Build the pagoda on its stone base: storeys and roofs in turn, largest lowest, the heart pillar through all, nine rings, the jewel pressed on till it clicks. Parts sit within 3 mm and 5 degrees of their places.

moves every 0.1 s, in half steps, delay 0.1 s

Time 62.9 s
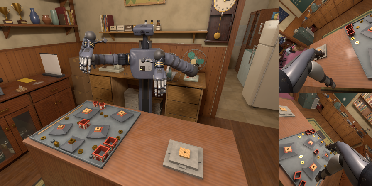C525 R419559473500600500495500400096t515488623i521606624m504606625r487607622l472604602e381558549 L524586447500600500505500600096t515512623i521394624m504394625r487393622l472396602e594571500

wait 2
Ri501500500r500489501l500498501
Ri502500500m501500500r500458494l502476507
Rm502500500r502437467l506446496
Rm502500500r503449447l507439468
Ri501500500r502476456l505461455
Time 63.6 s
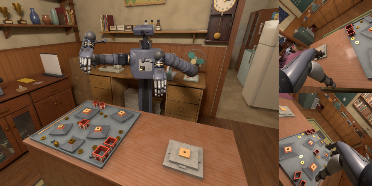C525 R419559473500600500495500400096t515488623i523605624m505606625r488551603l476563606e381558549 L524586447500600500505500600096t515512623i521394624m504394625r487393622l472396602e594571500

Rr501496479l501489465
Rl500501483
Rr500500498
R500496500r500501496l501500497 L500496500
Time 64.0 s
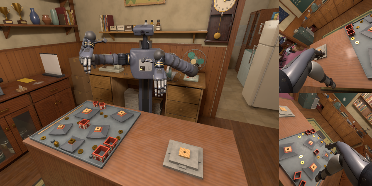C525 R419559473500600500495500400096t515488623i524605624m506606625r490539570l478539562e381558549 L524586447500600500505500600096t515512623i521394624m504394625r487393622l472396602e594571500

R500484500e500484500 L500484500e500484500
R500470500r500500498e500468502 L500470500e502470502
R500458502r500500499e500458500 L500456502e500458500
R500448502e502456496 L502448502e498454500
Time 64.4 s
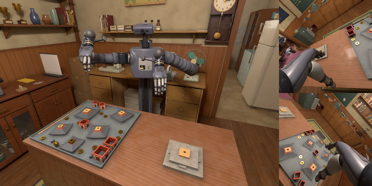C525 R419554473500600500495500400096t515488623i524605624m506606625r490540567l479539560e381552549 L524581446500600500505500600096t515512623i521394624m504394625r487393622l472396602e594565500

R502446500e502454496 L500448500e498452500
R500454500e500454500 L500454500e500454500
R500458500e500456502 L500456500e500456500
R500462502e500464500 L500462500e500462500
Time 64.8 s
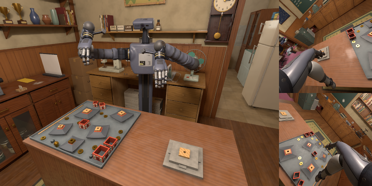C525 R419542473500600500495500400096t515488623i524605624m506606625r490540566l479539560e381541548 L524569446500600500505500600096t515512623i521394624m504394625r487393622l472396602e593555500

R500462502e500464500 L500464500e500464500
R500464500e500462500 L500464500e500464500
R500466500e500464500 L500464502e500464500
R500466500e500464502 L500466502e500466502
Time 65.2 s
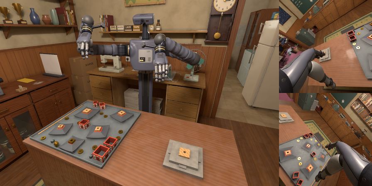C525 R419534473500600500495500400096t515488623i524605624m506606625r490540566l479539560e381533548 L524562446500600500505500600096t515512623i521394624m504394625r487393622l472396602e593546500

R500474500e496464506 L500474500e502468502
R500486500 L500486500e504482502
hold
hold
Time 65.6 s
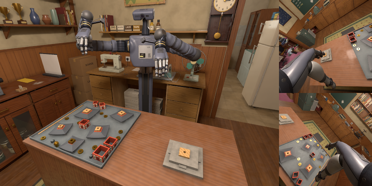C525 R419530473500600500495500400096t515488623i524605624m506606625r490540566l479539560e381529549 L524557447500600500505500600096t515512623i521394624m504394625r487393622l472396602e594542500

hold
R502498500
hold
B506500506
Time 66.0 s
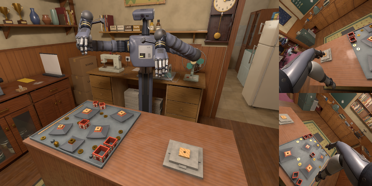C525 R419530473500600500495500400096t515488623i524605624m506606625r490540566l479539560e381529549 L524557447500600500505500600096t515512623i521394624m504394625r487393622l472396602e594542500

L500500500 B518500518
B532501533
R506506484 L506508486 B544502545
B552502552
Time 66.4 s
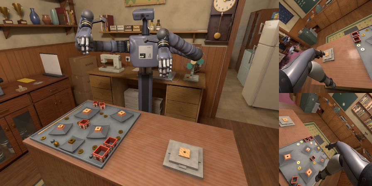C525 R427529458500600499502499400096t515488623i524605624m506606625r490540566l479539560e386529524 L534556439500600499498501600096t515512623i521394624m504394625r487393622l472396602e602542495

B556503555
B555503556
L502496506 B551502550
B542502540
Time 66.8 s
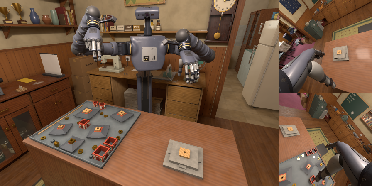C525 R455530419500600500519500402096t515488623i524605624m506606625r490540566l479539560e401529480 L563558419500600500481500598096t515512623i521394624m504394625r487393622l472396602e619542488

L498498504 B530501531
L496496506 B516501517
R492494512 L492494510
hold
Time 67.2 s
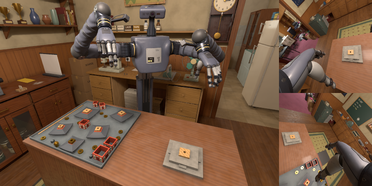C525 R470530403499600501527501404096t515488623i524605624m506606625r490540566l479539560e408529464 L578558412499600501473499596096t515512623i521394624m504394625r487393622l472396602e625542486

hold
hold
hold
L504502496
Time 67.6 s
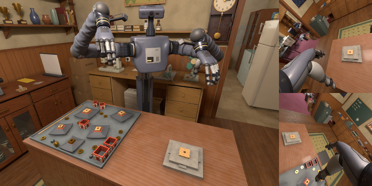C525 R468530405500600500527500404096t515488623i524605624m506606625r490540566l479539560e408529465 L576558413500600500473500596096t515512623i521394624m504394625r487393622l472396602e625542486

hold
hold
hold
hold
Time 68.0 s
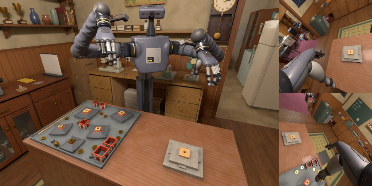C525 R468530405500600500527500404096t515488623i524605624m506606625r490540566l479539560e408529465 L576557413500600500473500596096t515512623i521394624m504394625r487393622l472396602e625542486

hold
R504502502502500498500
R510506504504498494500
R518510506506496490500
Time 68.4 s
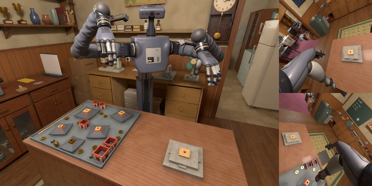C525 R469530405502600502527501404096t515488623i524605624m506606625r490540566l479539560e408529465 L576557413500600500473500596096t515512623i521394624m504394625r487393622l472396602e625542486

R526514508510494486500
R534516512514494482500
R540516514516494478500
R546518518518492474500
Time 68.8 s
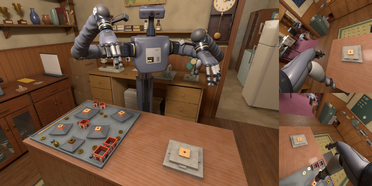C525 R476533408513599510531506405096t515488623i524605624m506606625r490540566l479539560e408531464 L576557413500600500473500596096t515512623i521394624m504394625r487393622l472396602e625542486

R550516524522492470500
R554514528528494468500
R558510532532494464500
R560506534536494458500e498516500
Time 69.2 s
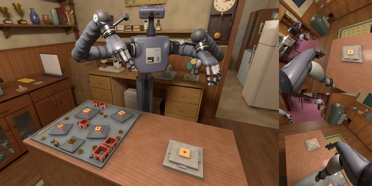C525 R488536414534589530539516409096t515488623i524605624m506606625r490540566l479539560e409536463 L576557413500600500473500596096t515512623i521394624m504394625r487393622l472396602e625542486

R560498536542496456500
R556486536546498454500
R552478532552500452500
R546470528558502450500
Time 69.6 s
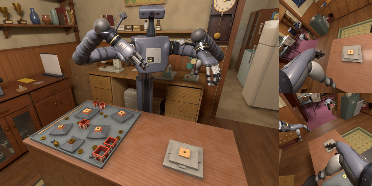C525 R502534423558559556549530418096t515488623i524605624m506606625r490540566l479539560e410541463 L576557413500600500473500596096t515512623i521394624m504394625r487393622l472396602e625542486

R538460520562504448500
R528452508568506448500e500528504
R518448496572506450500
R506446480578506451500
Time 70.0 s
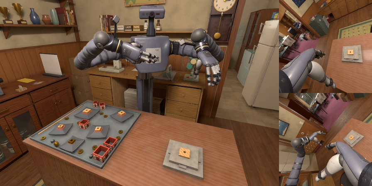C525 R510522427572500569561546436096t515488623i524605624m506606625r490540566l479539560e410547463 L576557413500600500473500596096t515512623i521394624m504394625r487393622l472396602e625542486

R492448462582506449500
R480456442586508449500e500534510
R471468422590510449500
R461482396594514449500
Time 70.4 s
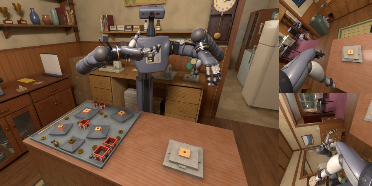C525 R507509416563435543578552465096t515488623i524605624m506606625r490540566l479539560e411556465 L576557413500600500473500596096t515512623i521394624m504394625r487393622l472396602e625542486

R453502366600520447500e512542504
R449530348600526449500e516540502
R449564348598530455500e520542500
R453596360596528461500e524542498
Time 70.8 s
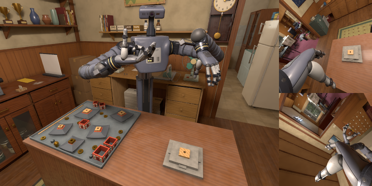C525 R496511382532410471592537485096t515488623i524605624m506606625r490540566l479539560e414565465 L576557413500600500473500596096t515512623i521394624m504394625r487393622l472396602e625542486

R459624378594526465500e526540498
R465646400594522469500
R475666426594518471500
R486676452592514473500
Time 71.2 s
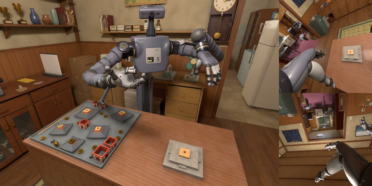C525 R485547353499457410598519490096t515488623i524605624m506606625r490540566l479539560e420573466 L576557413500600500473500596096t515512623i521394624m504394625r487393622l472396602e625542486

R494678478592510475500e524534504
R494668502588510477500e522534506
R488650518584508479500e514522506
R474626526578510481500e506508502
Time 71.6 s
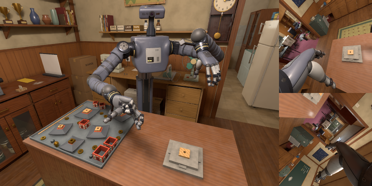C525 R484583351490517402599509492096t515488623i524605624m506606625r490540566l479539560e424580467 L576557413500600500473500596096t515512623i521394624m504394625r487393622l472396602e625542486

R460600532572514480500e498498500
R448572532566516482500
R438548530560518484500
R436530532554520484500
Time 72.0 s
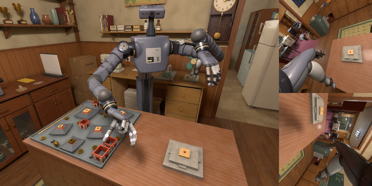C525 R474605358487566426599501484096t515488623i524605624m506606625r490540566l479539560e422577467 L576557413500600500473500596096t515512623i521394624m504394625r487393622l472396602e625542486

R440518534550520486500
R442506532544518488500
R450500530538516488500
R458498528532514488500
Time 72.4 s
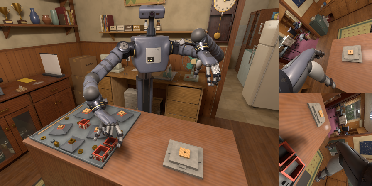C525 R459610368487591460595499468096t515488623i524605624m506606625r490540566l479539560e418573467 L576557413500600500473500596096t515512623i521394624m504394625r487393622l472396602e625542486

R466494526526512490500
R472494522522510492500
R480494518518508494500
R486496512514506496500
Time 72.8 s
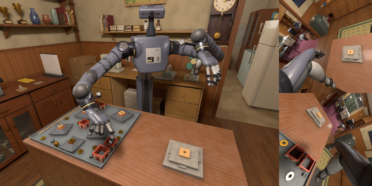C525 R453609373491597476592499461096t515488623i524605624m506606625r490540566l479539560e416570467 L576557413500600500473500596096t515512623i521394624m504394625r487393622l472396602e625542486

R492496508508504498500
hold
hold
R500506500t500502501i500497501m500498500 L512504486496504508500
